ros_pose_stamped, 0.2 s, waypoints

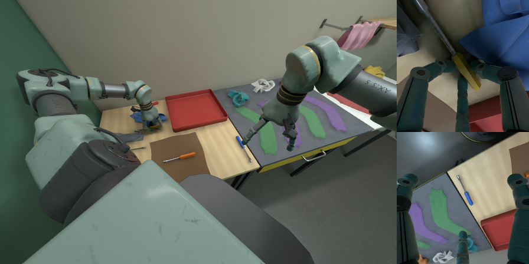R 449 55 231, 0 0 -100, 0 100 0, 142, tips 0 -82 147, 71 41 147, -71 41 147. L 315 574 16, 0 0 -100, 56 83 0, 27, tips 0 22 147, 19 -11 147, -18 -11 147. Base. Camera 84 52 590, 49 41 -77, 64 -77 0
right_pose: {position: {x: 0.4493, y: 0.0550, z: 0.2315}, orientation: {x: 0.000, y: -1.000, z: 0.001, w: 0.001}}
right_gripper: {position: 0.1421}
right_thumb: {thumb_x: 0.0000, thumb_y: -0.0818, thumb_z: 0.1467}
right_index: {index_x: 0.0707, index_y: 0.0408, index_z: 0.1467}
right_middle: {middle_x: -0.0707, middle_y: 0.0408, middle_z: 0.1467}
left_pose: {position: {x: 0.3149, y: 0.5735, z: 0.0157}, orientation: {x: 0.294, y: 0.956, z: 0.001, w: 0.001}}
left_gripper: {position: 0.0274}
left_thumb: {thumb_x: 0.0000, thumb_y: 0.0220, thumb_z: 0.1469}
left_index: {index_x: 0.0188, index_y: -0.0114, index_z: 0.1466}
left_middle: {middle_x: -0.0180, middle_y: -0.0112, middle_z: 0.1467}
base: {forward: 0.0000, left: 0.0000, turn_left: 0.000}

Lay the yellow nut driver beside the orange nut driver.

right_pose: {position: {x: 0.4492, y: 0.0551, z: 0.2315}, orientation: {x: 0.000, y: -1.000, z: 0.000, w: 0.000}}
left_pose: {position: {x: 0.3149, y: 0.5736, z: 0.0153}, orientation: {x: 0.294, y: 0.956, z: 0.001, w: 0.000}}
left_gripper: {position: 0.0000}
left_thumb: {thumb_x: 0.0000, thumb_y: 0.0071, thumb_z: 0.1404}
left_index: {index_x: 0.0024, index_y: -0.0017, index_z: 0.1381}
left_middle: {middle_x: -0.0017, middle_y: -0.0005, middle_z: 0.1382}
base: {forward: 0.0001, left: -0.0001, turn_left: 0.000}
